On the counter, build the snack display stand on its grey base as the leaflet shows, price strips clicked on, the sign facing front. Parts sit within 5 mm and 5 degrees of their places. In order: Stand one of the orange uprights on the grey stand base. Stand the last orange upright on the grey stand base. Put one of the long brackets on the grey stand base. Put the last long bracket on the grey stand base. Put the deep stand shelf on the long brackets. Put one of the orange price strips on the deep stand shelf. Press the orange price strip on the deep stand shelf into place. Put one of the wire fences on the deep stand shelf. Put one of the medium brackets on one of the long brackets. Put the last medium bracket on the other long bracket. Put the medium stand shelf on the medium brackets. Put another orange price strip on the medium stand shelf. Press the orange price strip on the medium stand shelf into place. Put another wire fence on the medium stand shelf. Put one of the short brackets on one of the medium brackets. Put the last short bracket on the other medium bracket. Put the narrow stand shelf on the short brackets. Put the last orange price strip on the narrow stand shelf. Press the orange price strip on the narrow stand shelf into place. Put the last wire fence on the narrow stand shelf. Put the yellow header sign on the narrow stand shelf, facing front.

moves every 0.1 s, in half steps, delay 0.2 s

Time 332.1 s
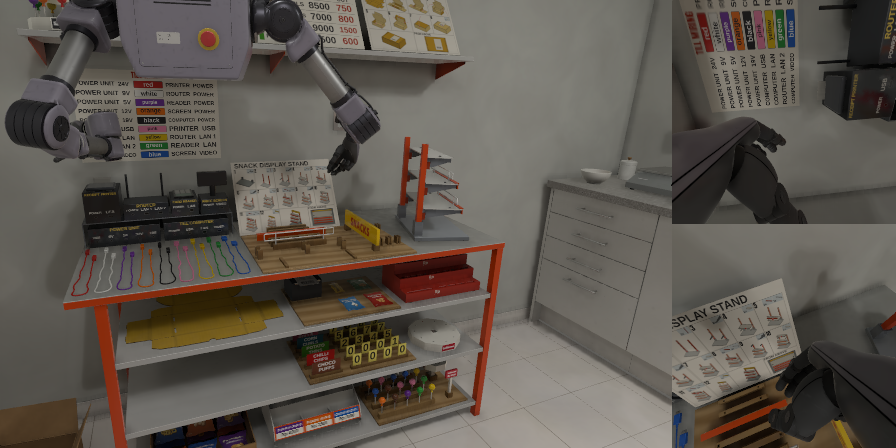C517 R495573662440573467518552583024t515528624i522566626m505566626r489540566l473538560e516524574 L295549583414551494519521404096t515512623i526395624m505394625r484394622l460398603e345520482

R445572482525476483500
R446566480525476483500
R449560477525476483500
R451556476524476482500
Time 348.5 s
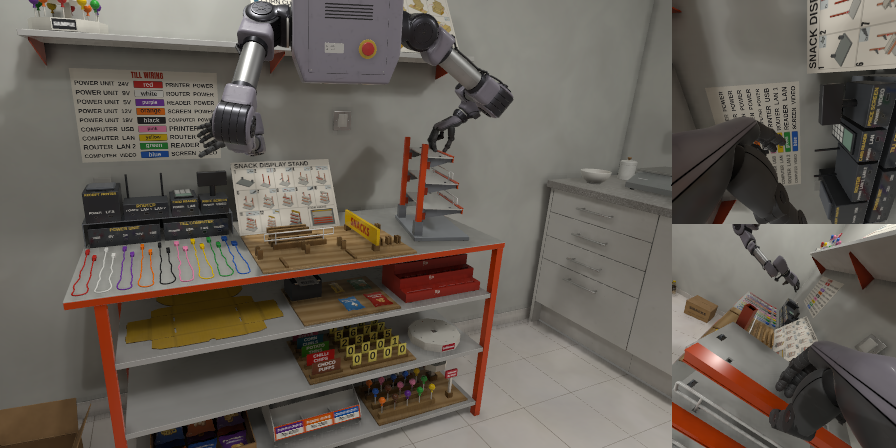C517 R605553689490600499401490491023t514528624i522565626m505565626r488543556l472540551e627504615 L389549621414551495518521404096t515512623i526395624m505394625r484394622l460398603e438520520

R500498500t501505500i500495500
Rt500504500i499494500m500495500l500500502
Rt500504500
Rt500503499i500498499m500497499
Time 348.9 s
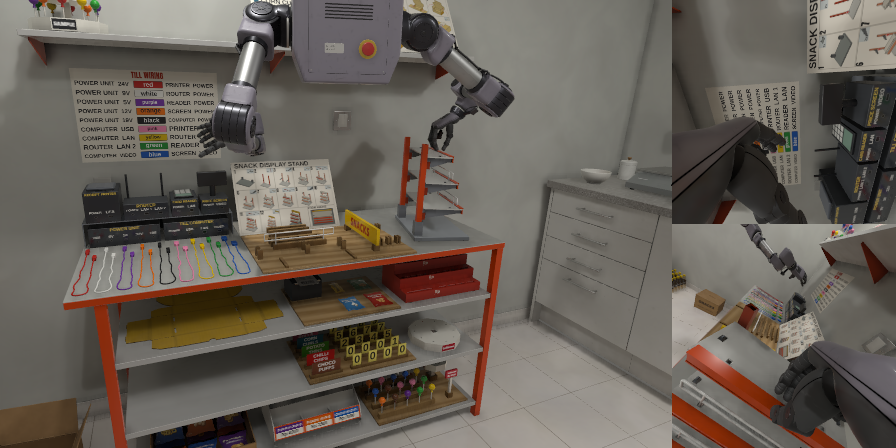C517 R605551689497600500401497490012t515533624i522560625m505559626r489540566l473537559e628503615 L389549621414551495518521404096t515512623i526395624m505394625r484394622l460398603e438520520

Rt501511497i500494498m500494497r500501498l500500499
Rt500501500i500501500m500500499r500500501l500500501
R500506500i500501501m500502501r500500501
R500516500l500500501
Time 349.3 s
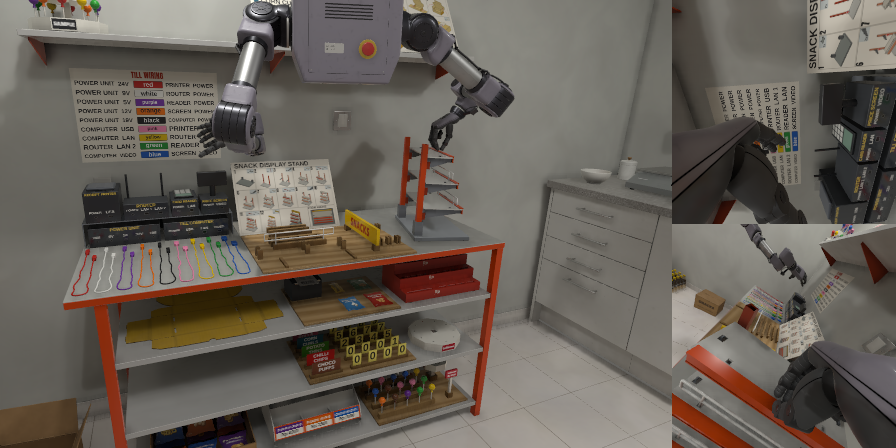C517 R605551689497600500401497490000t516540623i521554624m505554624r489540565l473538559e628503615 L389549621414551495518521404096t515512623i526395624m505394625r484394622l460398603e438520520

R500522500
R499526499
R497526497
Rt500499501
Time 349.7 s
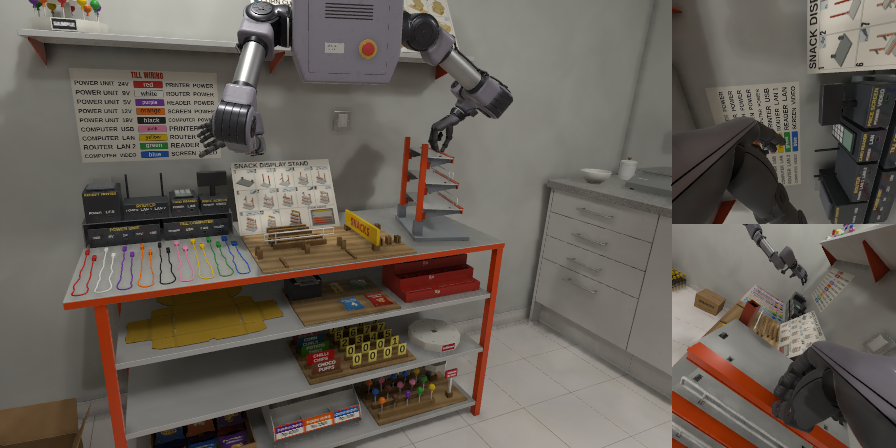C517 R605553689497600500401497490005t515537624i521557626m505557625r489540566l473537560e627505615 L389549621414551495518521404096t515512623i526395624m505394625r484394622l460398603e438520520

R499526496
hold
hold
R497516494
R496502496t499498501i500499499
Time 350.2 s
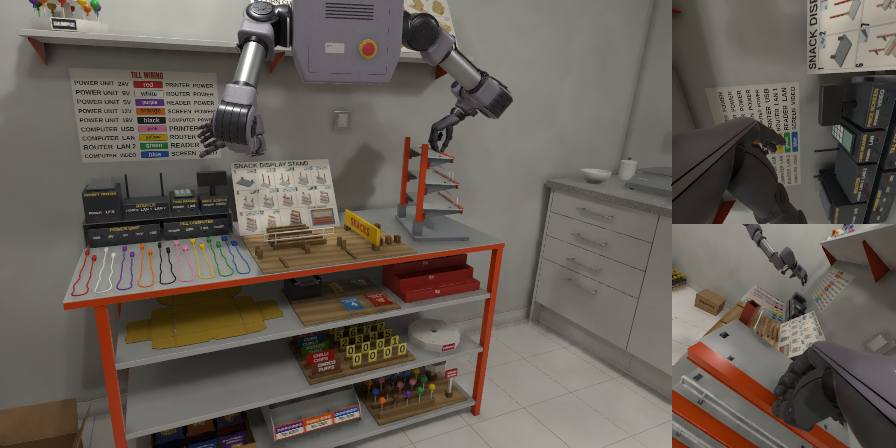C517 R605553689497600500401497489005t515538624i521558626m505557625r489540566l473537560e626505615 L389549621414552495518521404096t515512623i526395624m505394625r484394622l460398603e438520520

R497490497t499497501m500499500
R499480499
R500482500t500499500
Rt500501500i500501501
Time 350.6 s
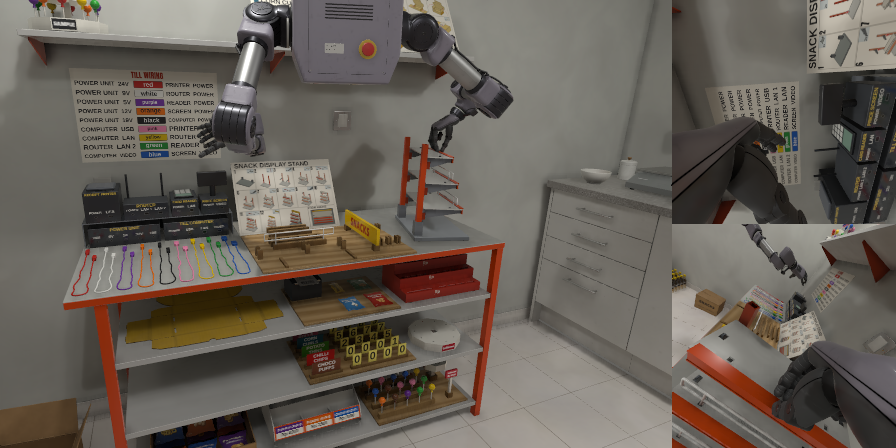C517 R605552689497600499401497490005t515536625i521556625m505557625r489540566l473537560e627504615 L389549621414551495518521404096t515512623i526395624m505394625r484394622l460398603e438520520

hold
hold
hold
R500484500
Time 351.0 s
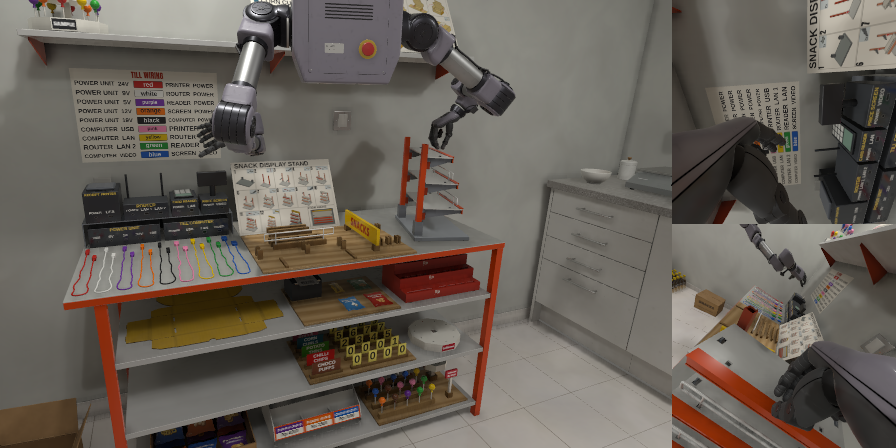C517 R605550689497600500401497490006t515536625i521558626m505557625r489540566l473537560e628502615 L389549621414551495518521404096t515512623i526395624m505394625r484394622l460398603e438520520

R496468501500502500500
R486472506499512499500
R475486508497522497500m500501500
R469494508497528497500t500496500i500504500m500504500
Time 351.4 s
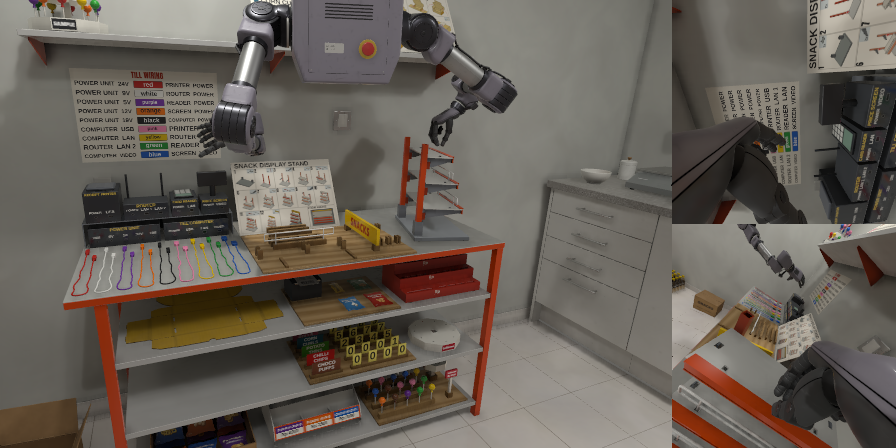C517 R604546689497600500400497491006t515537625i521557626m505557625r489540566l473537560e630500615 L389549621414551495518521404096t515512623i526395624m505394625r484394622l460398603e438520520

R473492510499532499500m500505500
R482488510500530497500
R487486507500526497500
R493486504500520500500
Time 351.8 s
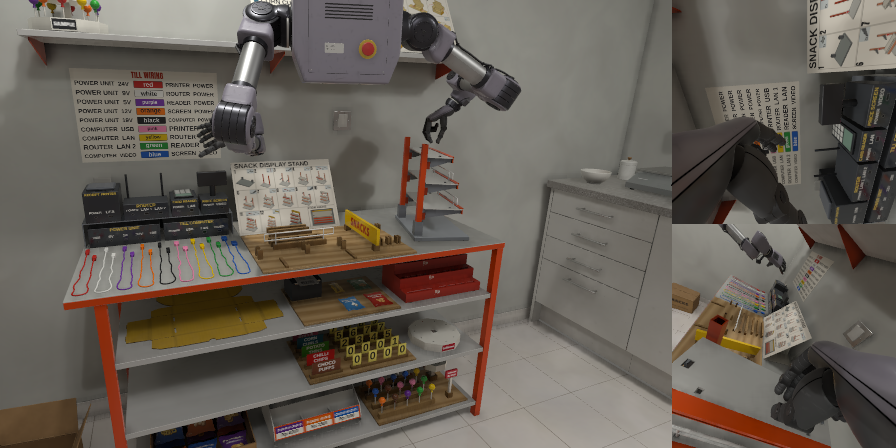C517 R598544691499600498401499512012t515533625i522561626m505561625r489540566l473537560e631498613 L389549621414551495518521404096t515512623i526395624m505394625r484394622l460398603e438520520

R496488504500514500500
hold
R499498501
hold
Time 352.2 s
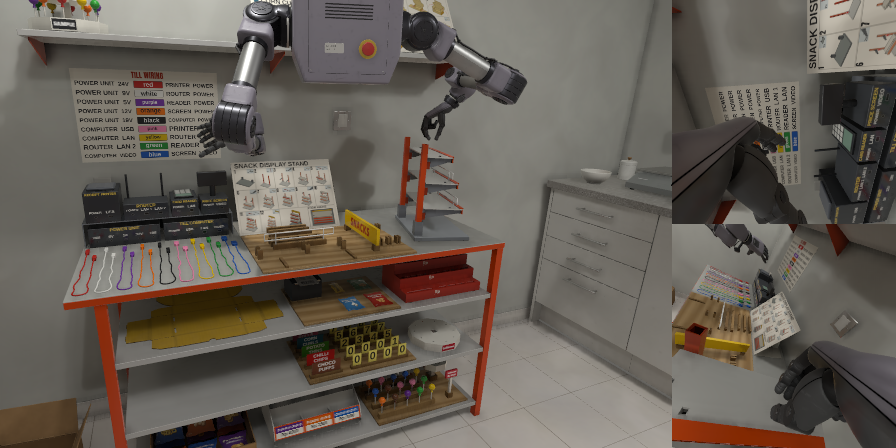C517 R597541692500600498403501524014t514533625i522561626m505562625r489540566l473537560e634494610 L389549621414551495518521404096t515512623i526395624m505394625r484394622l460398603e438520520

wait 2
B500501500
B499505500
R500500500 B497513500
B494523501
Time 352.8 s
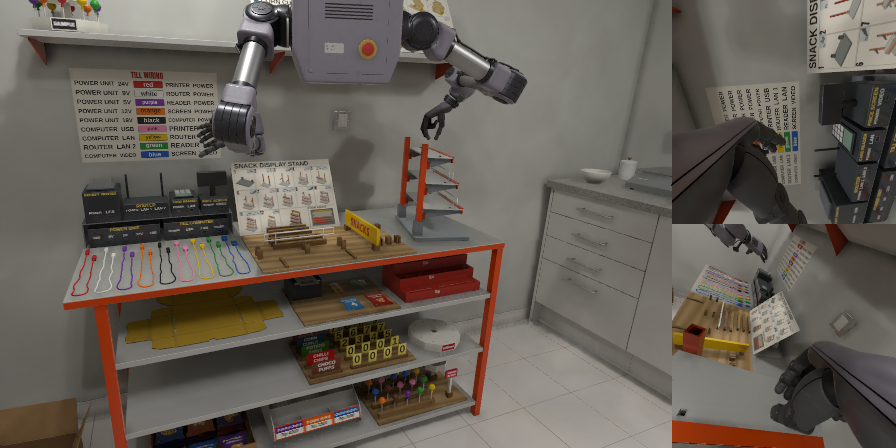C517 R597541692500600498403500524014t514533625i522561626m505562625r489540566l473537560e635493610 L389549621414551495518521404096t515512623i526395624m505394625r484394622l460398603e438520520

B491534501
B489542501
B488549501
B486556501
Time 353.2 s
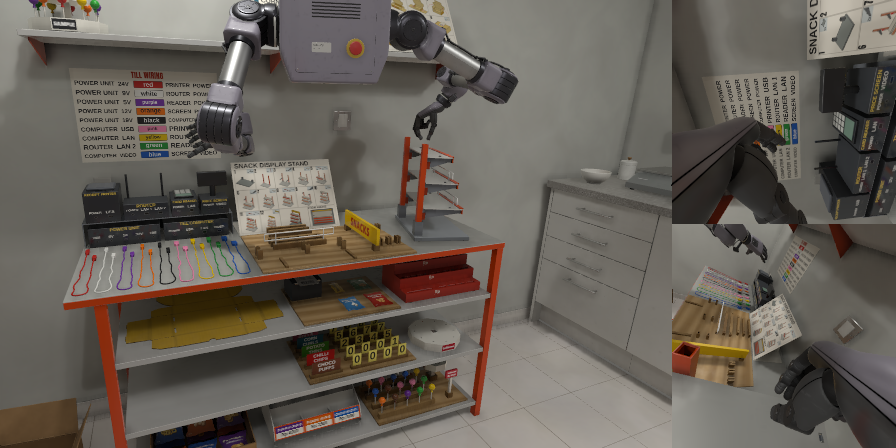C517 R586541688500600498403500524014t514533625i522561626m505562625r489540566l473537560e626493607 L378549617414551495518521404096t515512623i526395624m505394625r484394622l460398603e430520517

B485562501
B484565501
B483568501
B482568501
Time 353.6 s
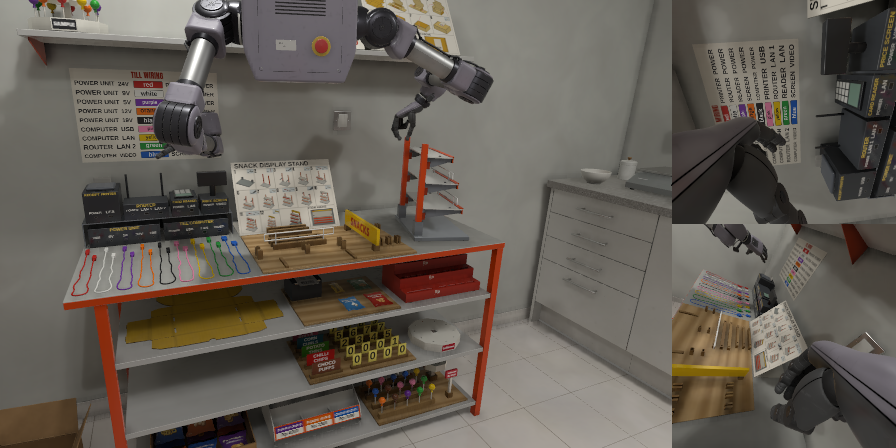C517 R563541679500600498403500524014t514533625i522561626m505562625r489540566l473537560e604493599 L355549608414551495519521404096t515512623i526395624m505394625r484394622l460398603e408520508

B483568502
B483567502
B484564501
B485560501
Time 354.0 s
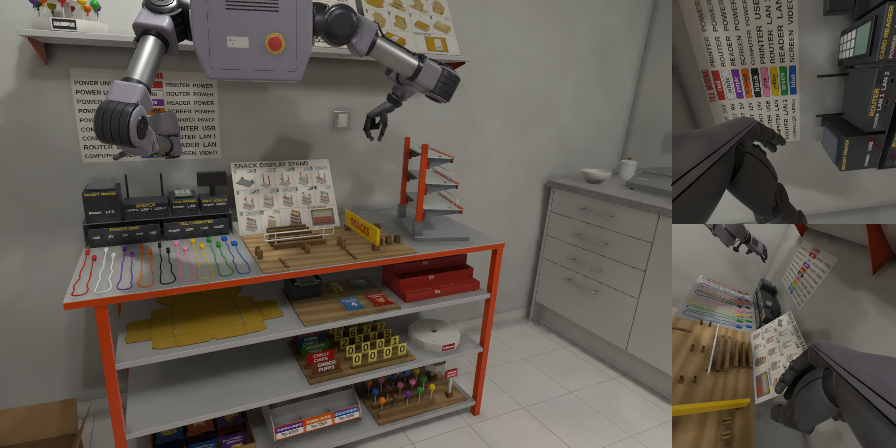C517 R535541669500600498403500523014t514533625i522561626m505562625r489540566l473537560e577493589 L327549596414551494519521404096t515512623i526395624m505394625r484394622l460398603e380520497

B487552501
B488547501
B490539501
B492531501
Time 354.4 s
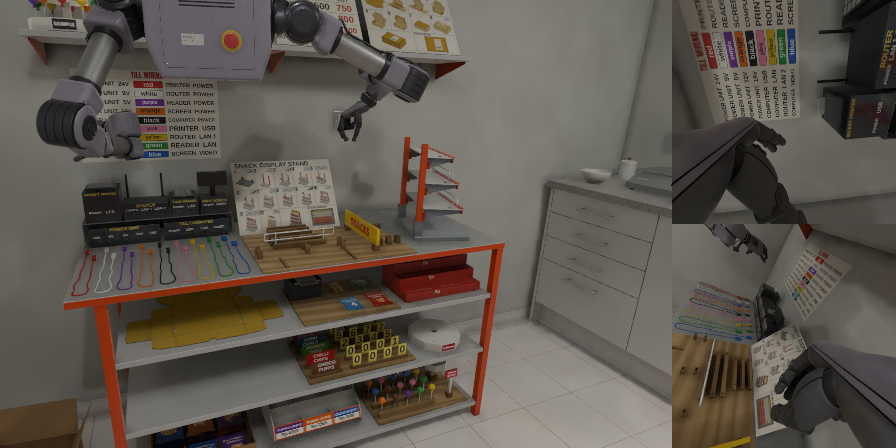C517 R511541660500600498403500523014t514533625i522561626m505562625r489540566l473537560e552493580 L304549587414551494519521404096t515512623i526395624m505394625r484394622l460398603e356520487

B495520500
B498510500
hold
hold
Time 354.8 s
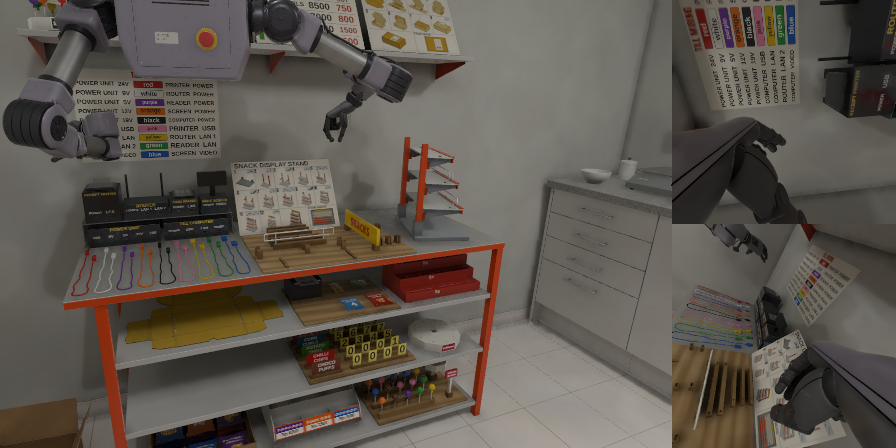C517 R500541656500600498403500523014t514533625i522561626m505562625r489540566l473537560e539493575 L293549582414551494519521404096t515512623i526395624m505394625r484394622l460398603e344520482

hold
hold
R500504500
R497518500500506500500
